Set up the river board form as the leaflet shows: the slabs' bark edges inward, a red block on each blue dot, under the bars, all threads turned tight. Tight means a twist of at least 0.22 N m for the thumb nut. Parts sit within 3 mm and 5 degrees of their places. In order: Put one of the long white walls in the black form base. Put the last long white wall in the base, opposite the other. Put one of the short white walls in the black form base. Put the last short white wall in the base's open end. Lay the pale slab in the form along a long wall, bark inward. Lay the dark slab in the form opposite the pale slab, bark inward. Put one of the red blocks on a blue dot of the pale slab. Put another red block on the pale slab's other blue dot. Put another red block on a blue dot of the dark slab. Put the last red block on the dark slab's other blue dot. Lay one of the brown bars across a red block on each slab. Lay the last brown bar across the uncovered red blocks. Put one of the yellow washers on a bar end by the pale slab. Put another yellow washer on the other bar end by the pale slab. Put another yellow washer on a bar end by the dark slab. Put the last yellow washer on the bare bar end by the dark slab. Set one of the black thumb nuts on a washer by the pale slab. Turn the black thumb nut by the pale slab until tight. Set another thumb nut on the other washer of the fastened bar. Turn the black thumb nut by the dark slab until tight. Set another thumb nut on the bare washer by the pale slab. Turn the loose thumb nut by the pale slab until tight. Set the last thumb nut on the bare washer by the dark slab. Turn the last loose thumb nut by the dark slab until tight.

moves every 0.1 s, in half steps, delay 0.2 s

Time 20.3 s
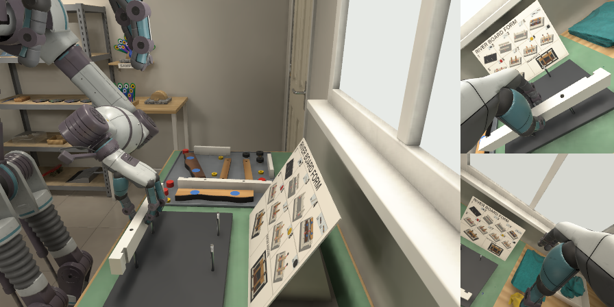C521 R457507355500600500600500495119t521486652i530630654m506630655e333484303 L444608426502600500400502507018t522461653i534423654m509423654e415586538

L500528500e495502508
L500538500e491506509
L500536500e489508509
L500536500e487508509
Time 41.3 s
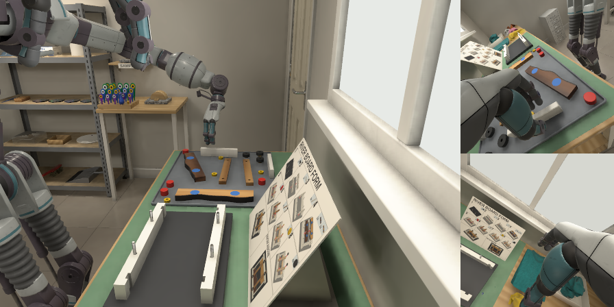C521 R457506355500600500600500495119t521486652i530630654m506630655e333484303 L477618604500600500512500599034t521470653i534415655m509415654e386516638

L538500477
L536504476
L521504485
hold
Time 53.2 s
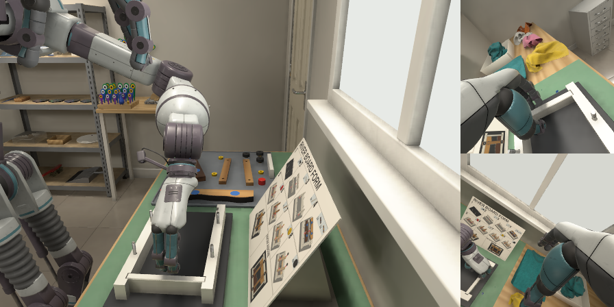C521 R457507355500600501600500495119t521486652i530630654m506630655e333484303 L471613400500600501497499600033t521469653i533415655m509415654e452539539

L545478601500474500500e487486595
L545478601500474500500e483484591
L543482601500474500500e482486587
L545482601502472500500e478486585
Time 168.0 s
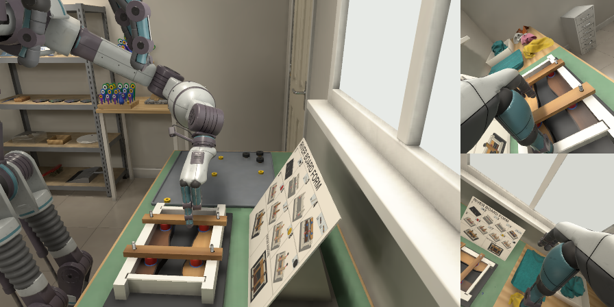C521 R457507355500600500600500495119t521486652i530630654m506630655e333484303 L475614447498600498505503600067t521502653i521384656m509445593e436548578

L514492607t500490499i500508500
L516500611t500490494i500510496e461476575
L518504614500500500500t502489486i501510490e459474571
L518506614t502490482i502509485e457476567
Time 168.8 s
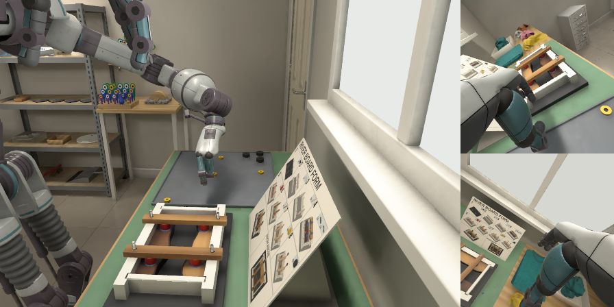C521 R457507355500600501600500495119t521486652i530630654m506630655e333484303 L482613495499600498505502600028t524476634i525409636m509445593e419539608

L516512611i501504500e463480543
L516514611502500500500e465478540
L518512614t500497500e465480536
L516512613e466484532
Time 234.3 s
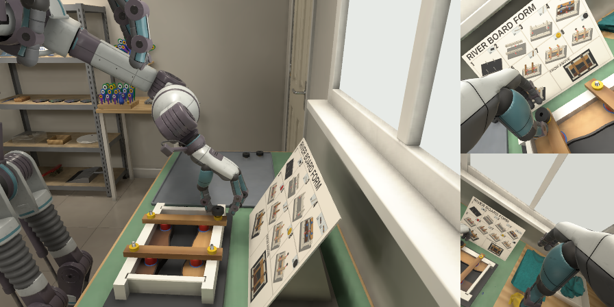C521 R456506356500600500600500495119t521486652i530630654m506630655e333484303 L496612445500600500400500507044t522476654i534412655m509412655e441553559

L526502452502474500500t502495500e513508425
L484500449502474498500t504497500e505516430
L445500460500474498500e494524449
L425502489500476500500t504504501
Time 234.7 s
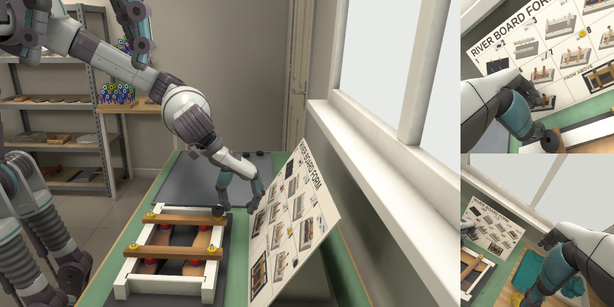C521 R457507355499600500600501495119t521486652i530630654m506630655e333484303 L506612440499600500401499489038t518470653i534412655m509412655e443554546

L426504519502476500500t500510502
L450504529502482500500t497510501
L479502517t496506500
Lt498501500
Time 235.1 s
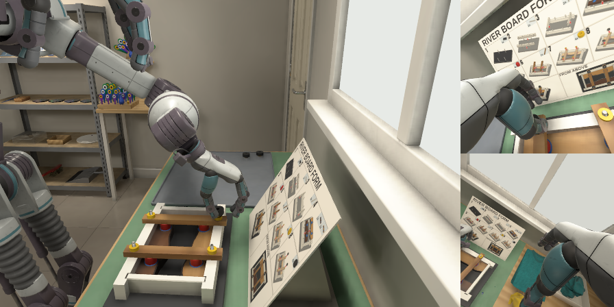C521 R456507355500600500600500495119t521486652i530630654m506630655e333484303 L492612440500600499405500470040t523473653i534412655m509412655e439560545

Lt499498500
hold
hold
hold
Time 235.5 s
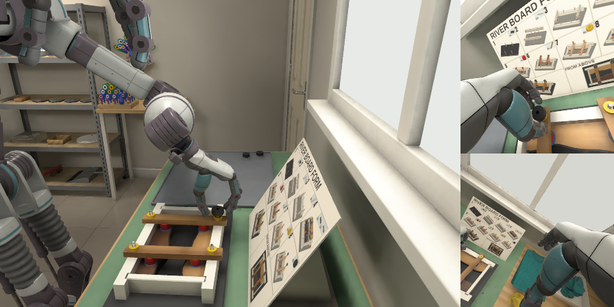C521 R457507355500600500600501495119t521486652i530630654m506630655e333484303 L491612441499600500405499470041t522474653i534412655m509412655e439560545

L498500500
hold
hold
hold
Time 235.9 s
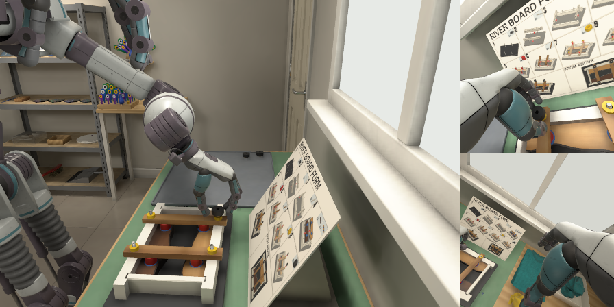C521 R457506355500600500600500495119t521486652i530630654m506630655e333484303 L491612440499600500405499470040t522473653i534412655m509412655e439560545

hold
L514498531
L532496556e503484548
L559498548e508476535
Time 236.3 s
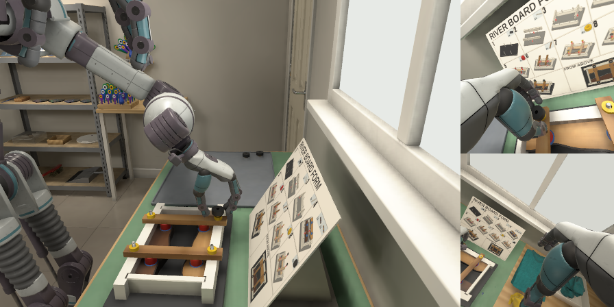C521 R457507355500600500600500495119t521486652i530630654m506630655e333484303 L491612441499600500405499470040t522473653i534412655m509412655e439560547

L575500517e514478499
L564500476t502494500
L532502442
L485500435t502499500
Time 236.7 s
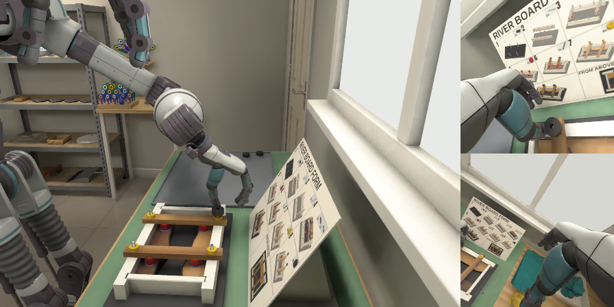C521 R456506356500600500600500495119t521486652i530630654m506630655e333484303 L503611448499600500405499470042t520474653i534412655m509412655e441556548

L443498450e496512466
L429500487t500504500e490514501
L436500524t497507501
L472502556
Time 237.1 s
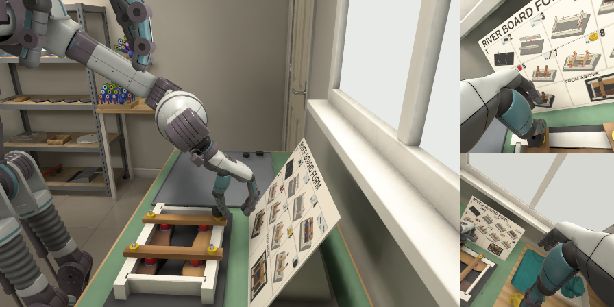C521 R457507354499600501600501495119t521486652i530630654m506630655e333484303 L499612437499600500405499470035t524468653i534412655m509412655e441558541

L511502567t496502500
L551502548t499499500e506482534
L573502515t500497499e516476499
L562500472t501497499
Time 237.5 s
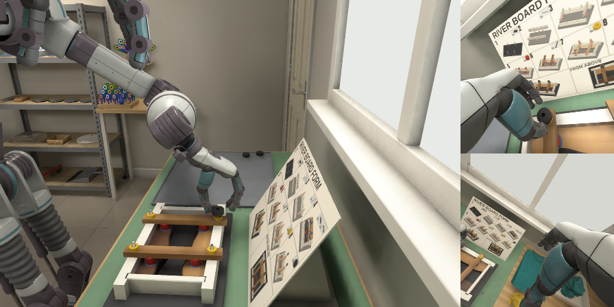C521 R456506355500600500600500495119t521486652i530630654m506630655e333484303 L495612448499600500405499470043t520476654i534412655m509412655e439558551

L530500442t503497500
L482500437
L443498452t502502501e496514468
L427500489e490516503
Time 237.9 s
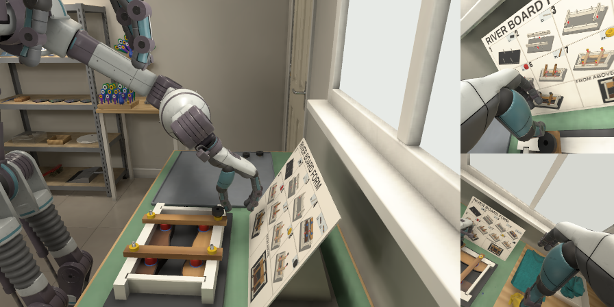C521 R457507355499600500600501495119t521486652i530630654m506630655e333484303 L506612441498600500405498470039t521471653i534412655m509412655e442556542

L436502526t498506501e486514533
L470502554t496506500e488506555
L509502565t495503500
L549502550
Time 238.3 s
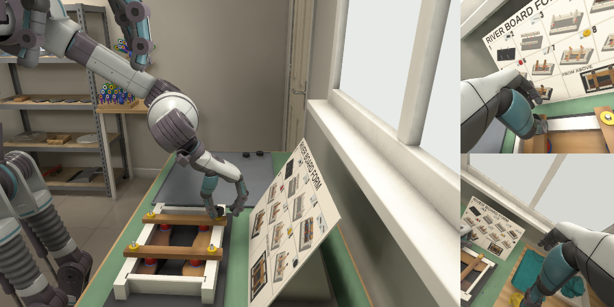C521 R456506355500600501600500495119t521486652i530630654m506630655e333484303 L493612442500600500405500470042t523474654i534412655m509412655e440559547

L573502519t498496499
L562502474t500496499e519482463
L530502442t503495499
L480500436t503498500
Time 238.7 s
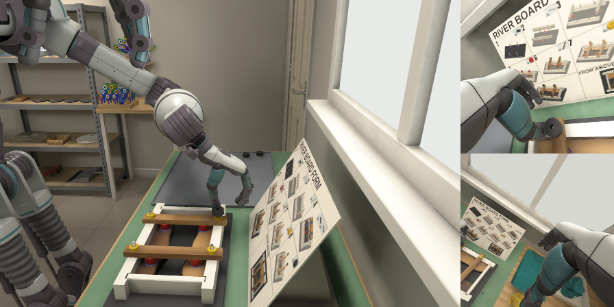C521 R457506356500600500600500495119t521486652i530630654m506630655e333484303 L505612447499600500405499470041t518474653i534412655m509412655e441556548

L441500452
L427500489t502504501
L436500526t498507502e488512533
L470502556t497506501e490500555
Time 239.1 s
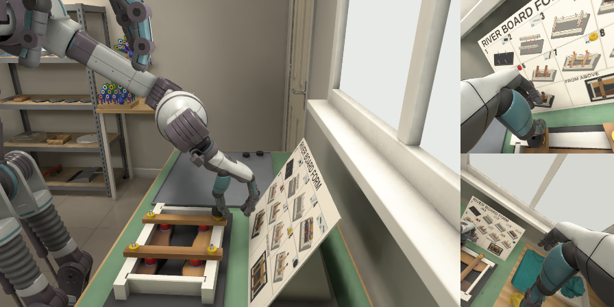C521 R457507355499600501600501495119t521486652i530630654m506630655e333484303 L497612437499600500405499470036t525468652i534412655m509412655e441559541

L509502567t496503501e494492560
L549502550t497500500e502486534
L573502519t497496499e512482501
L562500474t500494499e517486463
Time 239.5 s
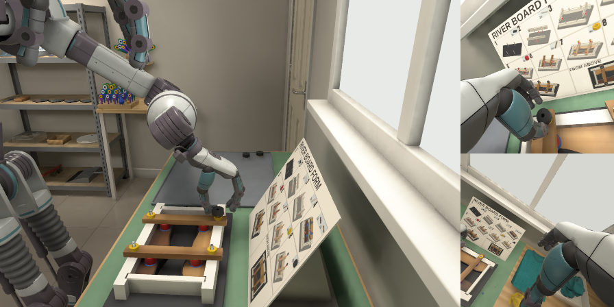C521 R456506356500600500600500495119t521486652i530630654m506630655e333484303 L497612448499600500405499470046t519478654i534412655m509412655e440558551

L530502442t503495499e514496441
L480500436t503498500e506506446
L441500452
L425500489
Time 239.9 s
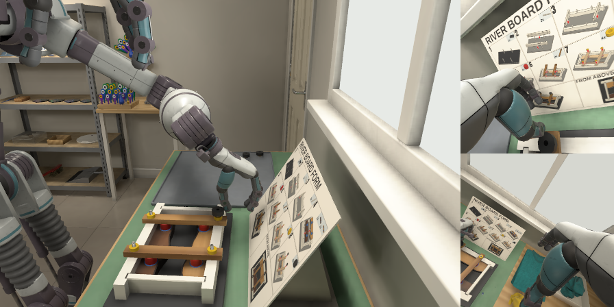C521 R457507355499600500600501495119t521486652i530630654m506630655e333484303 L506612441498600500405498470039t519471653i534412655m509412655e443556542

L428502519t499506501
L458500525t498505501
L483502513t498502500
Lt499500500
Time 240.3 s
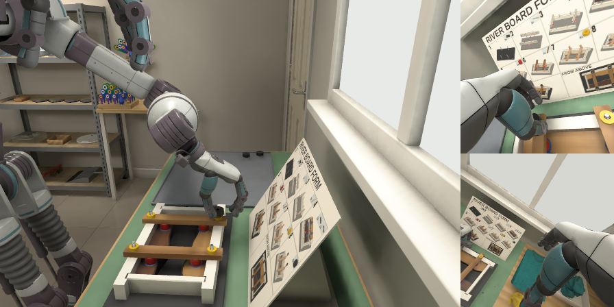C521 R456506355500600500600500495119t521486652i530630654m506630655e333484303 L492612439500600500405500470040t523472653i534412655m509412655e439560544

hold
Lt500499500
hold
hold
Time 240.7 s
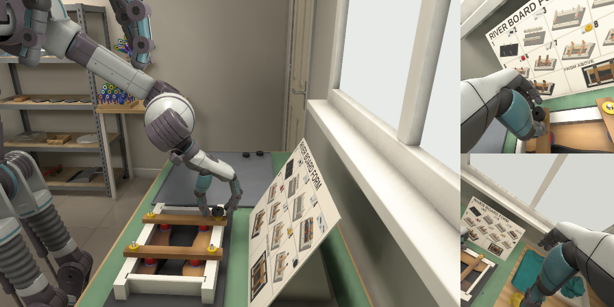C521 R457507355499600500600501495119t521486652i530630654m506630655e333484303 L492612440499600500405499470041t521473654i534412655m509412655e439560545

L500500502
hold
hold
hold
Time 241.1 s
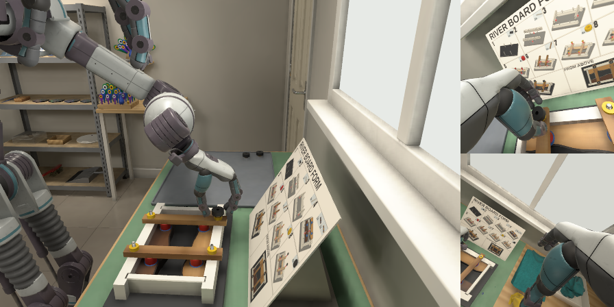C521 R457506355500600500600500495119t521486652i530630654m506630655e333484303 L492612440499600500405499470040t522473654i534412655m509412655e439560545

hold
hold
L500502500t500497500i500502500m500502500
Lt500494500i500505500m500505500
Lt500494500i500505500
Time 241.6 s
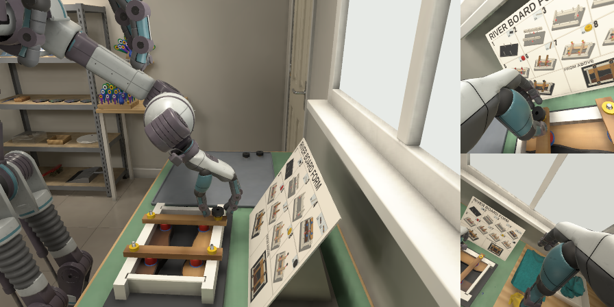C521 R457506355500600500600500495119t521486652i530630654m506630655e333484303 L492612440499600500405499470040t522473654i534412655m509412655e439560545

Lt500494500i500506500m500505500
Lt500495500i500506500m500505500
Lt500500499i500506500m500505500
Li500506500m501500500
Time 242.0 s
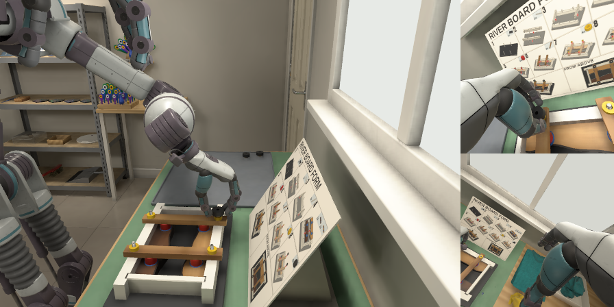C521 R457506355500600500600500495119t521486652i530630654m506630655e333484303 L492612440499600500405499470028t522467654i534419655m509418655e439560545

Lt500493498i499502499m500503498
Lt501482496i499505498m500507497
Lt502478495i498507497m499509497
L500500500500508500500
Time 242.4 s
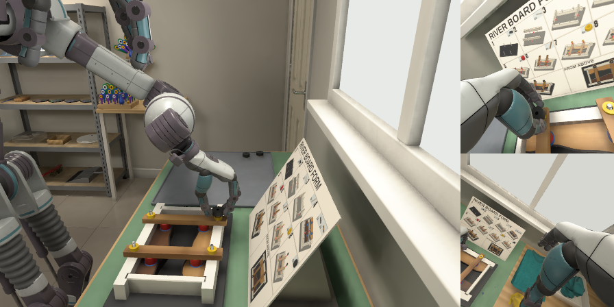C521 R457507355500600500600500495119t521486652i530630654m506630655e333484303 L492612440499600500405499470025t522467653i534422655m509420654e439560545

L502500500500544500500i499508498e511472547
L502500500500582500500t501481495
L502500502498602500500t501479494i499510497m500510496e511444599
L502500502496606502500t502476493i498510497m500511496
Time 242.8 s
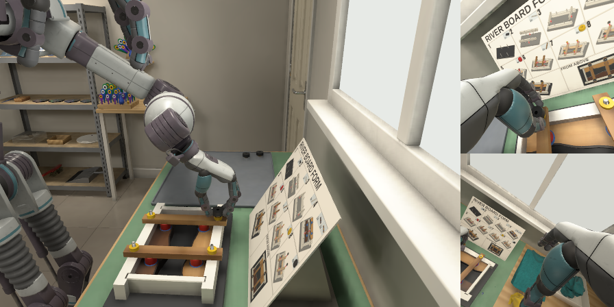C521 R456506355500600501600500495119t521486652i530630654m506630655e333484303 L491612440499600501400499491023t522465653i534422655m508420654e441555553

L502498500496600502500t502474492i498511496m500512495e511436575
L502498500496594502500
L502500498496584502500
L502498498496572502500
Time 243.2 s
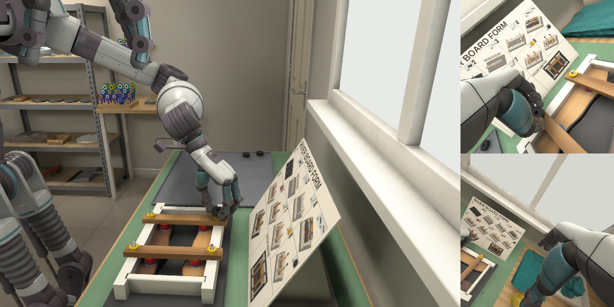C521 R457506355500600500600500495119t521486652i530630654m506630655e333484303 L491613440500600502426498567022t522464653i534423654m509420654e444542568

L502498498496564502500e526436502
L502498498496560502500e529434490
L502498498498560502500
L502498496498560502500
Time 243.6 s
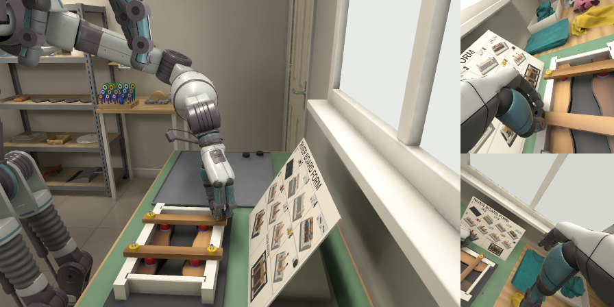C521 R457506355500600500600500495119t521486652i530630654m506630655e333484303 L491613441500600501461499592022t522464653i534423654m509420654e449529569

L502498496498560502500
L502498496498562502500e501538464
L502498496498570502500e492568449
L500498496498576502500e489574433
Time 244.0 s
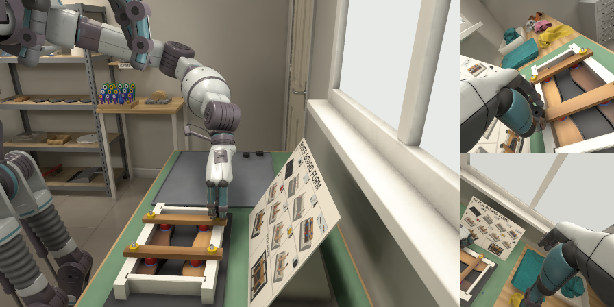C521 R457506355500600500600500495119t521486652i530630654m506630655e333484303 L491613441500600501504499600022t523464653i534423654m509420654e450530564

L500498496500586502500t499474491
L500498494500596502500
L498498494500574502500
L498498494500534502500
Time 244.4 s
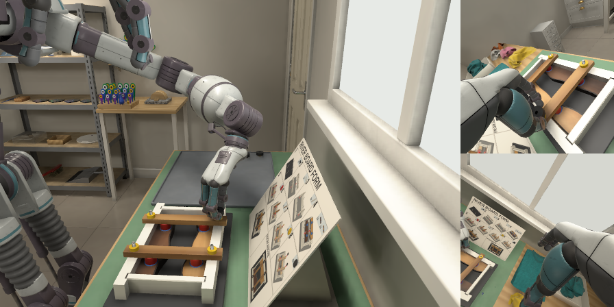C521 R457506355500600500600500495119t521486652i530630654m506630655e333484303 L492613441500600500558500581022t524464653i534422654m509420654e451539548

hold
L498498496502502500500t495475492i498513496
hold
L498498496500518500500
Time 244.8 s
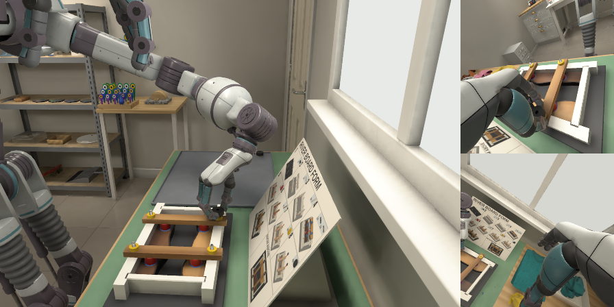C521 R457506355499600500600501495119t521486652i530630654m506630655e333484303 L492613441499600500576501565022t526464653i534422654m509421654e452539542

L496498496500540502500
L496498496500554502500
L498498496500558500500e513478433
L496498496500544500500t494475492
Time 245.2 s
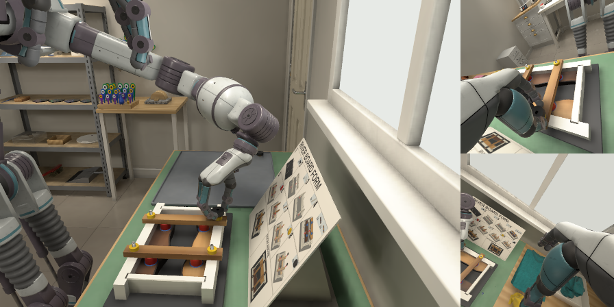C521 R457506355500600500600500495119t521486652i530630654m506630655e333484303 L492613441499600500586501551022t525464653i534422654m508421654e453537535

hold
hold
L498498498500526500500
L498498498500550500500t492474491m500510496
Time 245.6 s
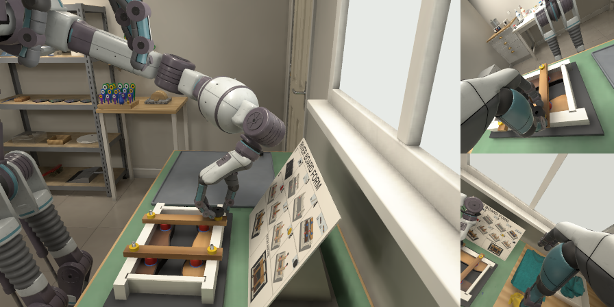C521 R457507355500600500600501495119t521486652i530630654m506630655e333484303 L492613441499600500596501529022t526464653i534422654m508422654e454535529

L498498496500558500500
L496498496502556500500
L496498496502538500500e503484460
hold
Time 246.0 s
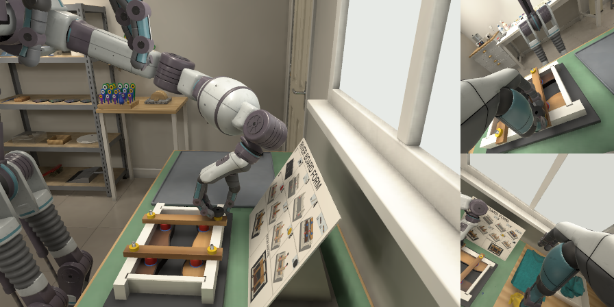C521 R457507355499600500600501495119t521486652i530630654m506630655e333484303 L492612441500600500600500494022t526464653i534422655m508422654e455533520

Lt490475491m500509496
hold
Lt494481494i499510497m500507497
Lt497494498i500503499m500502499
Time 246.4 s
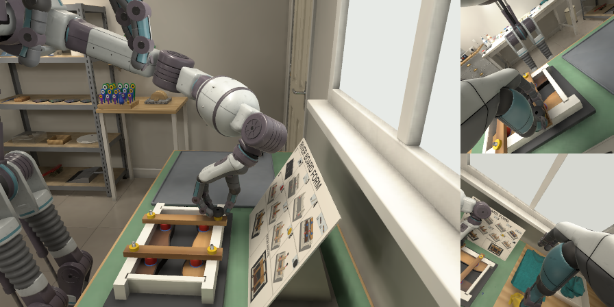C521 R457506355499600500600501495119t521486652i530630654m506630655e333484303 L492612441500600500599500488022t526464653i534422655m508422654e455532518

Lt500501500i500499500m500499500
hold
Lt499500500i499499500m500499500
Lt498500500m500499500
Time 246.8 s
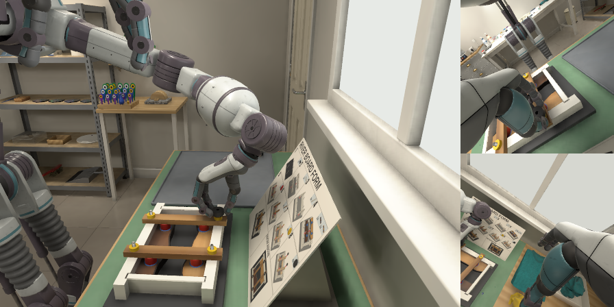C521 R457506355500600500600500495119t521486652i530630654m506630655e333484303 L492612441500600500599500488025t528466653i534420655m508421654e455532517

Lt498502500i500497500m500497500
Lt496505500i500494500m500494500
Lt494505499m501494500
Lt494504499
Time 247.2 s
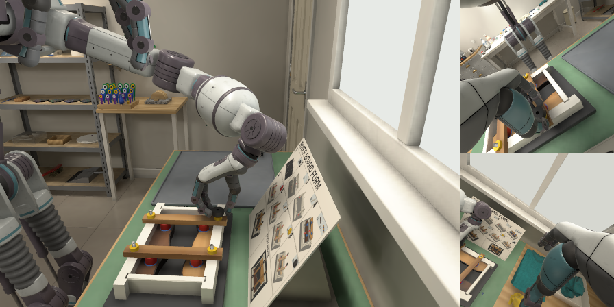C521 R457507355500600500600500495119t521486652i530630654m506630655e333484303 L492612440499600500599501487034t526470654i534415655m508416654e455531517

Lt497500500
hold
hold
hold
hold
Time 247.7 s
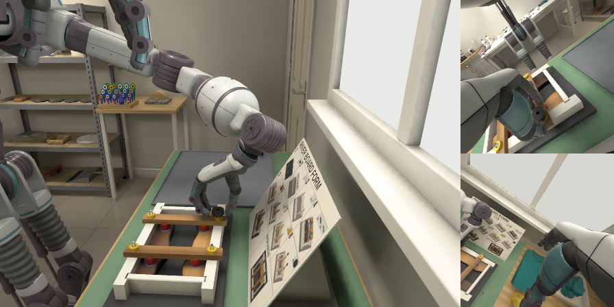C521 R457506355500600500600500495119t521486652i530630654m506630655e333484303 L492612441499600500599501487037t522471653i534414655m509414654e455531517

hold
L502502500
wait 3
L500478500
L502458506500498500500t500501500i500498500m500498500
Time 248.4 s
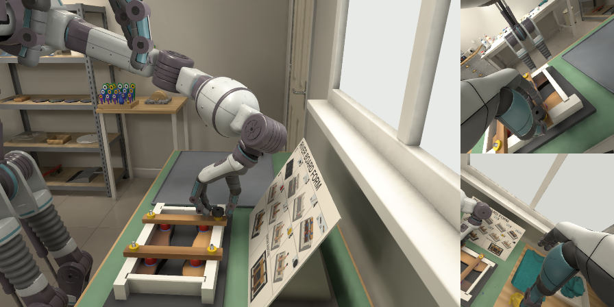C521 R457506355500600500600500495119t521486652i530630654m506630655e333484303 L492613441499600500599501487037t522471653i534414655m509414654e455532517

L507456537500492500500
L513474569500484502500e508490579
L519490596500478502500e503496600
L524498608500474500500e496500608
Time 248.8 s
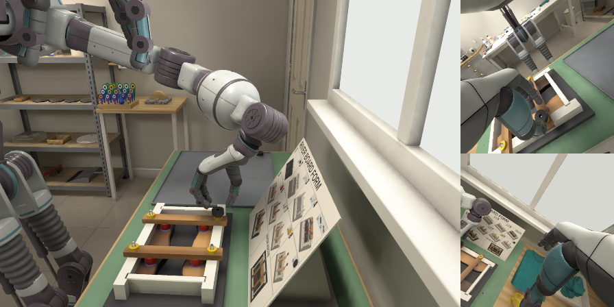C521 R456507355500600501600500495119t521486652i530630654m506630655e333484303 L493605445500600501600500491039t522472653i534412655m509412654e456529527

L526504614498472500500e488502609
L524506614498472502500e483502603
L522506612500472502500e481502597
L520508610500472502500e477502593
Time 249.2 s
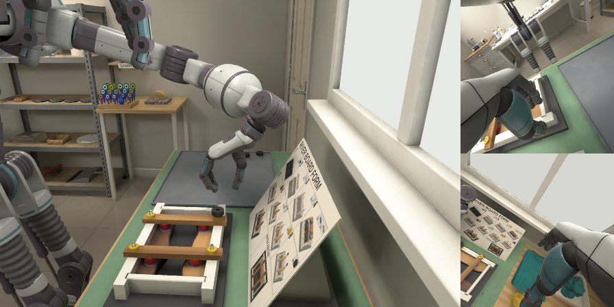C521 R457506355500600500600500495119t521486652i530630654m506630655e333484303 L498605468500600500599500510040t522472653i534412655m509412654e454529550

L522510612500474500500e476502588
L526506612500474500500e472498582
L522508612500472500500e471498576
L522512612500472500500e471498572
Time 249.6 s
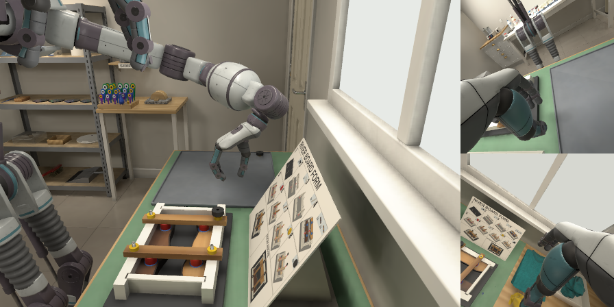C521 R457506355500600501600500495119t521486652i530630654m506630655e333484303 L503607495500600500595501532040t522472653i534412655m509412654e449529569

L522510612500474500500e471498568
L522514610500474500500e470500562
L524514610500472500500e470498556
L522512612500472500500e470496550
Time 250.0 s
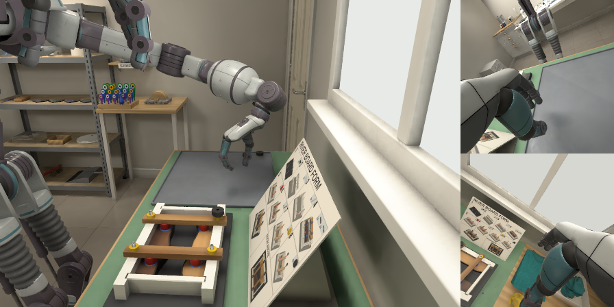C521 R457507355500600500600500495119t521486652i530630654m506630655e333484303 L508609518499600499586501551040t522472653i534412655m509412654e443529583

L520516612502474500500e473498546
L522516610502474498500e475500540
L522518610500472500500e477502534
L524514610500472500500e480498529
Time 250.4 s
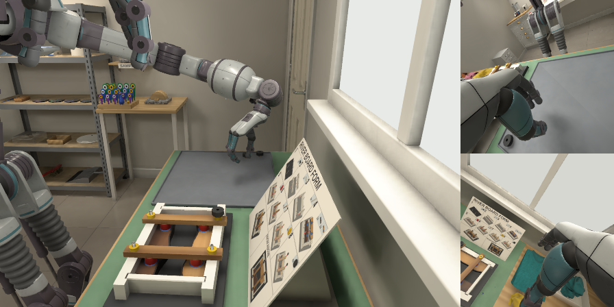C521 R457506355500600500600500495119t521486652i530630654m506630655e333484303 L512612539499600500576501565040t522472653i534412655m509412654e437528593

L522518610500474500500e484500521
L522520610502474498500e489502513
L522520610502474498500e494502506
L523520604502474498500
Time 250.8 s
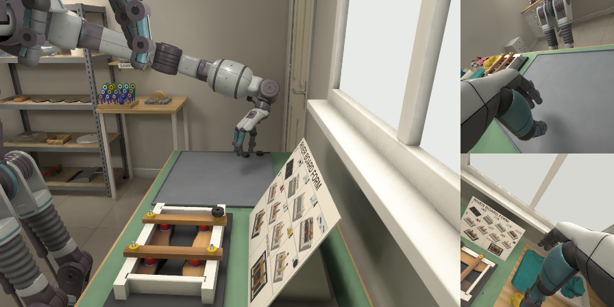C521 R457507355500600500600500495119t521486652i530630654m506630655e333484303 L517616566499600499559501580040t522472653i534412655m509412654e434529597

L517524593502476500500
L518520584502480500500
L515516569502484498500
L512516551502486498500
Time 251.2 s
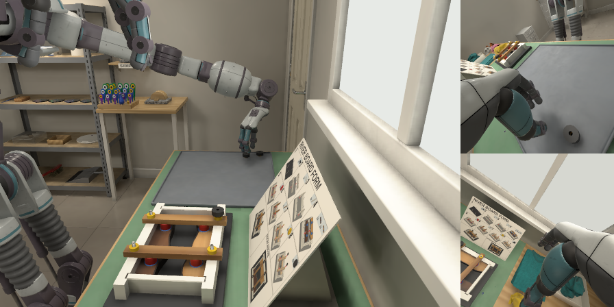C521 R457506355500600500600500495119t521486652i530630654m506630655e333484303 L521620584499600499546501589040t522472653i534412655m509412654e436530593

L506510528
hold
hold
hold
